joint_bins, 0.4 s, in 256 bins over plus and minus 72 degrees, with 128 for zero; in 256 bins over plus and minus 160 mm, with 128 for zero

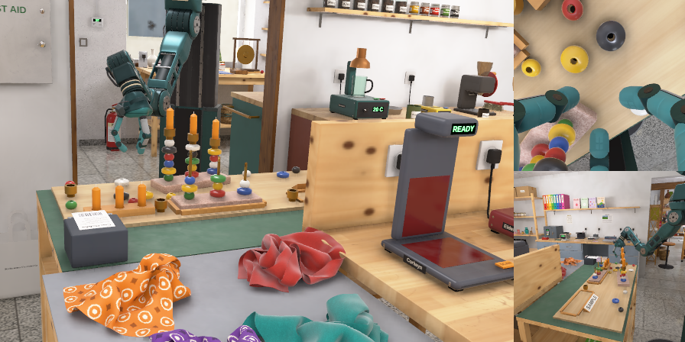R joints 10 36 93 36 -104 136, 572 -22 160, 0 0 -100, -63 -78 0, 41, tips 0 -29 153, 25 14 152, -25 14 152. Torso joints 735. Base. Camera 2102 446 525, -96 -7 -26, -9 99 6

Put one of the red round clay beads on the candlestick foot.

143 124 127 122 138 134 71 128 128 128 128 128 128 128 128 128 128 128 128 128
